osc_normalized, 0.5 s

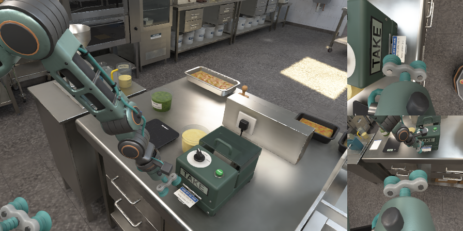R 407 -25 343, 32 79 -51, 91 -41 -6, 40. L 615 231 110, 51 -1 -86, -74 -51 -43, 40. Camera 615 -240 685, 0 83 -56, 100 3 4

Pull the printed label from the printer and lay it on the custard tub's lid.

[0.000, 0.000, 0.000, 0.000, 0.000, 0.000, -1.00, -0.002, 0.001, -0.013, 0.003, 0.014, 0.000, -1.00]
